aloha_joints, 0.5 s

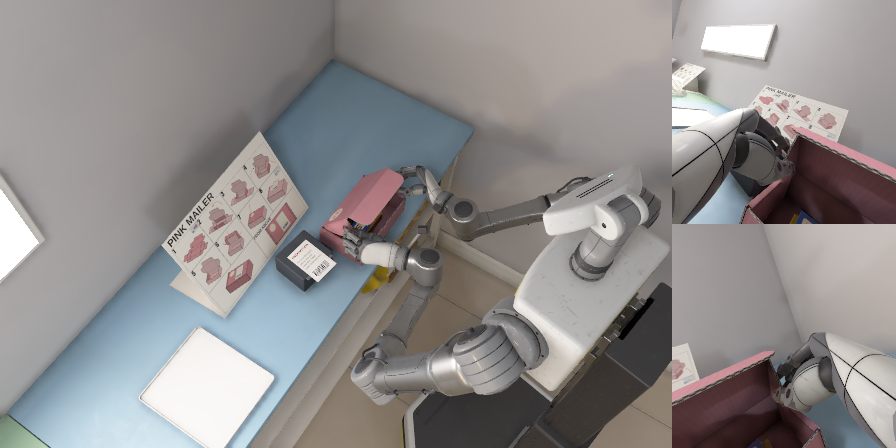R joints 15 37 -55 97 -56 -53 158, 632 -164 907, 76 48 -45, 64 -69 34, 6, tips 17 40 135, 27 69 139, 7 56 135, -11 54 131. L joints 28 16 -74 88 -50 -95 158, 601 31 908, 87 -21 -44, -38 -86 -34, 5, tips 18 -45 134, 26 -72 138, 7 -61 137, -11 -56 131. Torso joints 810. Base. Camera -33 771 2527, 36 -38 -85, -72 -69 1
[0.487, 0.286, -1.299, 1.540, -0.865, -1.651, 2.762, 0.05, 0.018, -0.045, 0.134, 0.026, -0.072, 0.138, 0.007, -0.061, 0.137, -0.011, -0.056, 0.131, 0.260, 0.644, -0.956, 1.686, -0.974, -0.928, 2.765, 0.06, 0.017, 0.040, 0.135, 0.027, 0.069, 0.139, 0.007, 0.056, 0.135, -0.011, 0.054, 0.131, 0.810, 0.000, 0.000, 0.000]

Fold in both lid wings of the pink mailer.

[0.470, 0.284, -1.329, 1.463, -0.952, -1.600, 2.844, 0.00, 0.019, -0.056, 0.130, 0.024, -0.052, 0.133, 0.006, -0.053, 0.134, -0.011, -0.057, 0.131, 0.213, 0.606, -0.909, 1.596, -1.177, -0.840, 2.906, 0.00, 0.018, 0.054, 0.130, 0.024, 0.046, 0.133, 0.006, 0.054, 0.134, -0.011, 0.054, 0.131, 0.809, 0.000, 0.000, 0.000]
